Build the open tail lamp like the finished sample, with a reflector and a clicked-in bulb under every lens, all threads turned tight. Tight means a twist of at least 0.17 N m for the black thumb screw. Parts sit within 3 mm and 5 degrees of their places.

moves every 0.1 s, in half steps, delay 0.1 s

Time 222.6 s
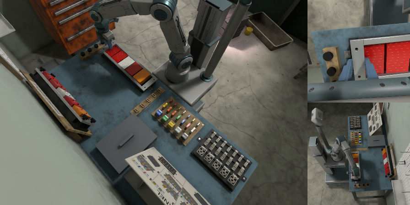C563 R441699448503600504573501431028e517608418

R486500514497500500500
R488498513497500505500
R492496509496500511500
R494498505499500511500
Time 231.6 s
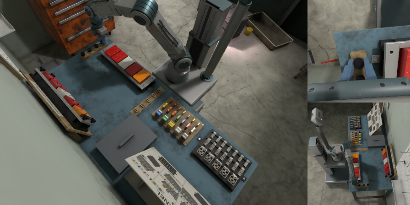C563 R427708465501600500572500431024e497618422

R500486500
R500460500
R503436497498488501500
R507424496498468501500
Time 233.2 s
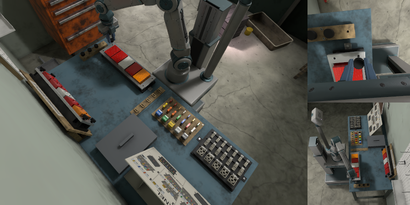C563 R444695457500600500569500572024e522606430

hold
hold
hold
R498502501
R498504501
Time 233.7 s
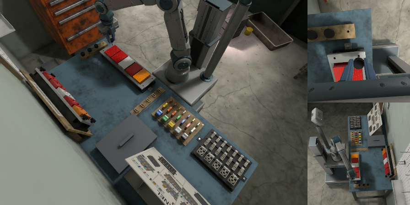C563 R444695457500600500569500572024e522605430

R498508501
R498510501
R500512500
R501512502
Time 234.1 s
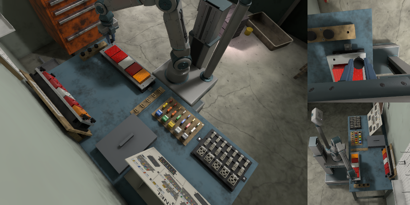C563 R444697457500600500569500572024e521606430

R503512500e494502492
R500512500
R500512497
R500512500
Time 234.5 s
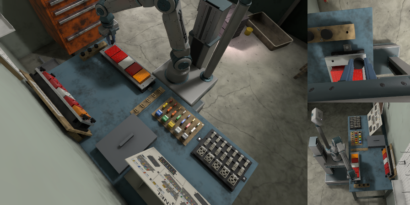C563 R444699457500600500569500572024e520606429

R500510500
R500508500
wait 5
R500500500
hold
hold
hold
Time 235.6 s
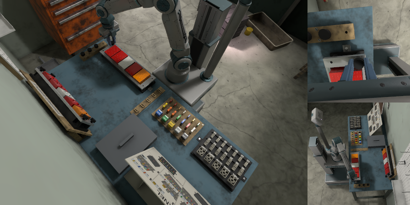C563 R444701457500600500569500572024e520606429

R500500500500500500510
R500500500500500500507
hold
hold
R500498500
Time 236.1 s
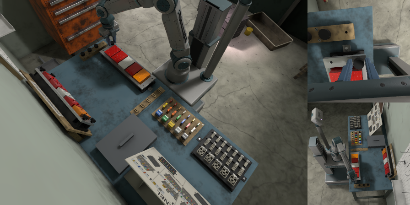C563 R444701457500600500569500572031e520606429

R499490498
R499486498500496500500
R500490500500488500500
R500496500500480500500
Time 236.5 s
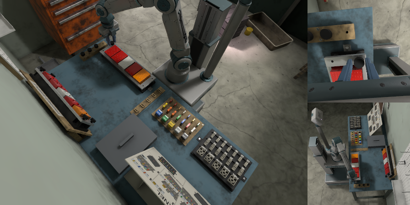C563 R444699457500600500569500573031e520606429

R500500500500478500500
R500500500500478500500
R500500500499478498500
R500500500499478498500
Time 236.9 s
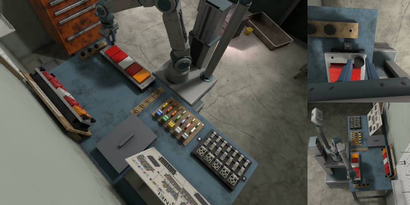C563 R444699457500600500558500582031e521606429

R500502500500478500500e503498516
R500500500500478500500e512496532
R501498502500484500500
hold
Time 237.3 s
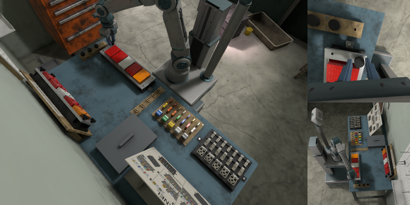C563 R444699457500600500544500590031e521606432

hold
hold
R500500503500550500481
R500500500501600502500
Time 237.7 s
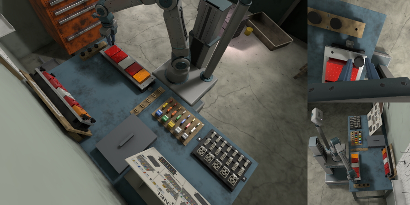C563 R444699457500600500541500591031e522606434

R499500498501624502500
R499500498500626500500
R499500498500626500500
R499500498501626502500
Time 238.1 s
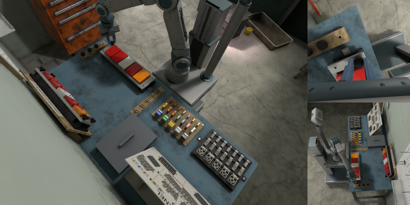C563 R444699457500600500588500547023e521606432

R499500498501626502500
R499500498500626500500
R499500498500626500500
R497500500500626500500
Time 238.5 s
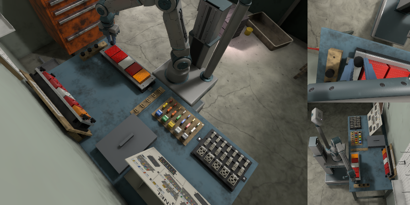C563 R444699457500600500587500451023e521606430

R497500500501626502500
R497500500501626502500
R497500500501626502500
R497500500501626502500
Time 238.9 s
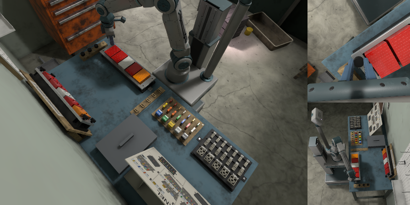C563 R444699457500600500517500401023e520606428

R497500500502626499500
R497500500502626499500
R497498500503626500500
R497498500503626500500
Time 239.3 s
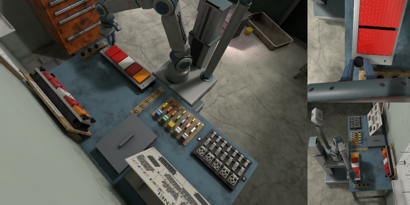C563 R444699457500600499443500418023e519607425

R497498500501626502500
R498498501501626502500
R498498501501624502500
R498498501500626500500
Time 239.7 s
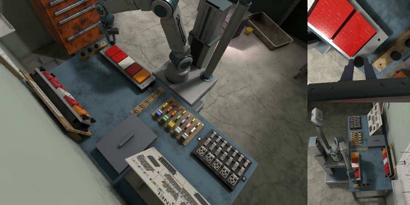C563 R444699457500600500400500492023e518607421

R498498501502626499500
R498498501502626499500
R500498500503626500500
R500498500501626502500
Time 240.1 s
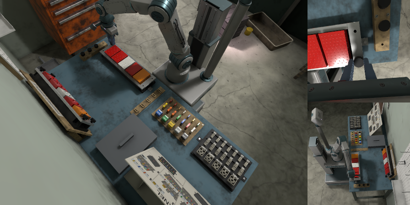C563 R444699457500600500439501579023e515609415

R500498500501626502500
R500498500502622499500
R500498500502610499500e463538437
R500498500502596499500e450556419
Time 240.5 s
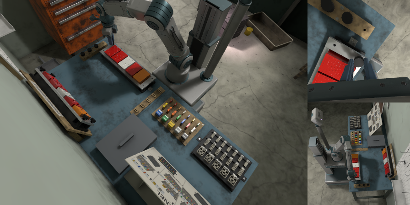C563 R444699457500600499523501597023e511613407

R500498500503582500500e445568416
R500498500503550500500e461550444
hold
hold
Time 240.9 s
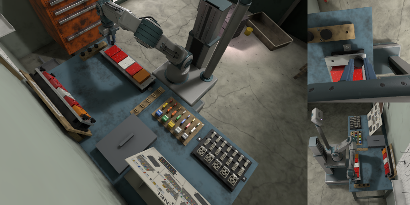C563 R444699457499600500571500570023e502624393

R500498500500490500510e496504495
R499498498500450500508e499502498
R500500500502404499500
R501502502499380498500
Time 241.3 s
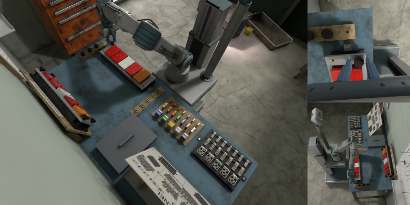C563 R444699457499600500562500578031e501625392

R501500502499374498500e542448562
R500500500500374500500
R500500500498374501500
R500500500498374501500
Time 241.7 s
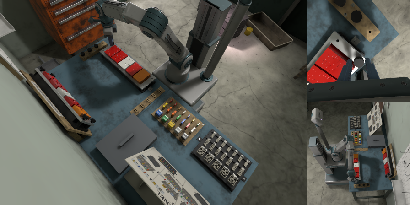C563 R444699457500600500481500598031e508616402

R500498500500374500500
R502498499500374500500
R500500500500376500500
R500500500500376500500
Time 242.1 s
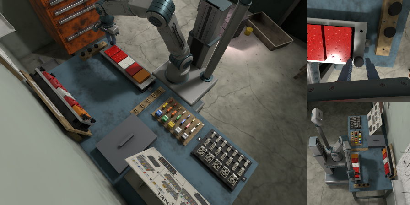C563 R444699457500600500411500547031e514610413

R500500500500374500500
R500500500497374500500
R500500500499374498500
R500498500500376500500
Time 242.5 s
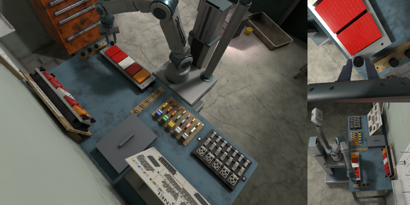C563 R444699457500600500408500461031e517608420

R500500500500376500500
R500500500500374500500
R500500500499374498500
R500500500499374498500
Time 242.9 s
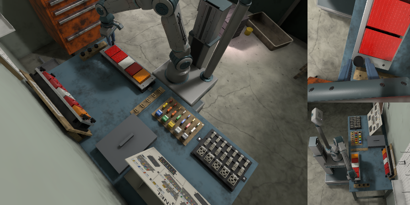C563 R444699457500600500461500408031e519607425

R498500501500374500500
R500500500498374501500
R503498500498376501500
R501500502500374500500
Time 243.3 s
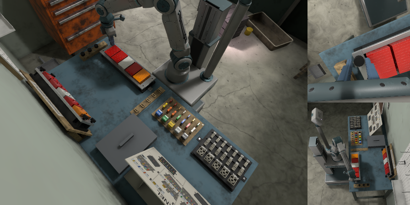C563 R444699457500600500557500418031e520606428

R500500500500374500500
R499500498500374500500
R500500500500374500500
R500500500500374500500
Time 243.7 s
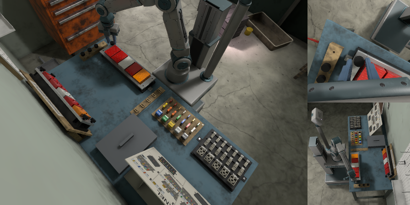C563 R444699457500600500600500492031e521606431

R500500500500380500500
R500498500500400500500
R500500500500422500500
R500500500500434500500
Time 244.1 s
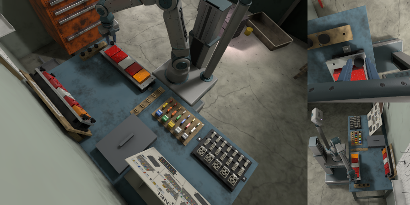C563 R444699457500600500574500567031e522606433

R500500500500442500500
R500498500500462500500
hold
hold
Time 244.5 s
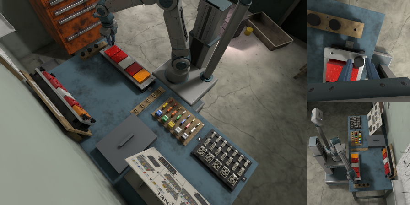C563 R444699457500600500544500590031e522606433

hold
R500500500500550500480
R500500500500598500500
R499500498500624500500
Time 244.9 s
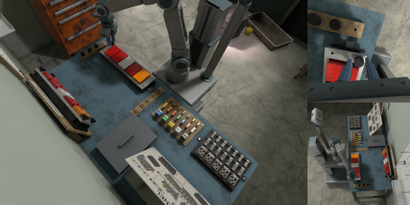C563 R444699457500600500551500586024e522606433

R499500498500626500500
R499500498500626500500
R499500498500626500500
R499500498500626500500
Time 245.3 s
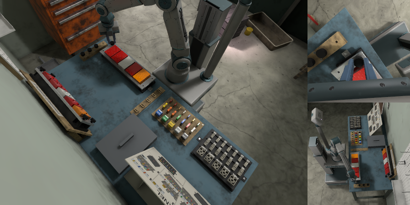C563 R444699457500600500599500515023e521606431

R499500498500626500500
R499500498502626499500
R496500498502626499500
R496500498501626502500
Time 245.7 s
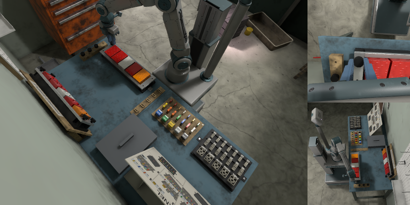C563 R444699457500600500574500433023e521606429

R496500498501626502500
R497500500501626502500
R497500500501626502500
R496500501501626502500
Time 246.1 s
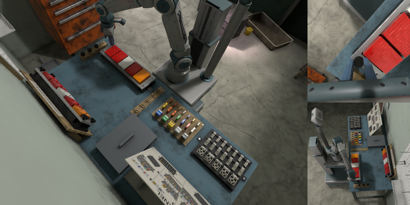C563 R445699457501600500495500400023e520606427

R496500501501626502500
R496500501503626500500
R496500501503626500500
R497500500503626500500
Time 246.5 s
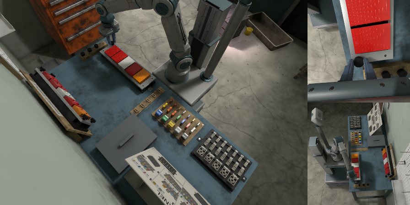C563 R444699457500600499419500441023e519607424

R498500501503626500500
R498500501502626499500
R498500501500626500500
R498500501500626500500
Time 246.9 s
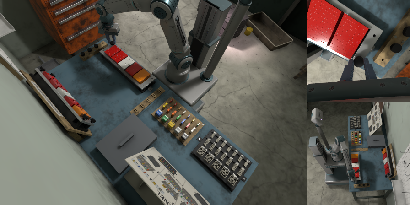C563 R444699457500600500403500525023e517608419

R498500501502626499500
R498500501502626499500
R500500500502624499500
R500500500501624502500
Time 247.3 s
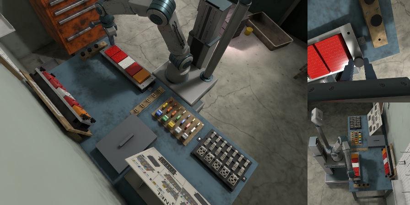C563 R444699457500600500459500591023e514610413

R500500500503624500500
R501500502502616499500e462540433
R500500500502608499500e443564414
R500498500502580499500e446568420
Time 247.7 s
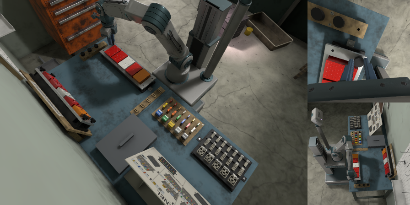C563 R444699457500600499542501591023e508616402

R500498500502542499500
hold
hold
hold
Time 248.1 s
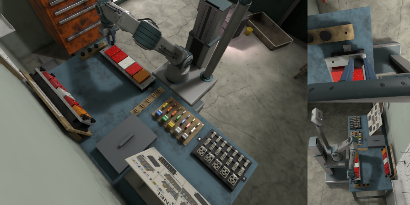C563 R444699457500600500572500569023e501625392

hold
R502498499500450500510e500500497
R502500499500400500508
R502500499500374500500
R500500503500374500500
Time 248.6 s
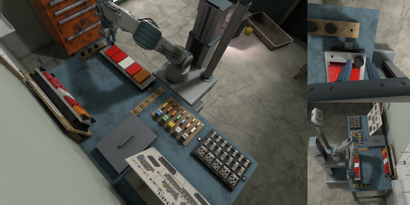C563 R444699457500600500546500589031e502623393

R498500501500374500500e542454562
R499500498500374500500
R500498500498374501500
R500500500498376501500
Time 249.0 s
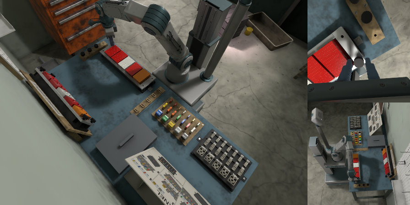C563 R444699457500600500459500591031e510614405

R500500500500376500500
R500500500500374500500
R500500500500374500500
R501500502499374498500
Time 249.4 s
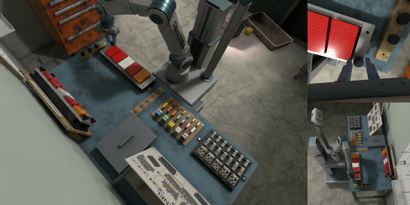C563 R444699457500600500404500526031e515610415

R500498500499374498500
R500498500499374498500
R500500500498376501500
R500500500498376501500
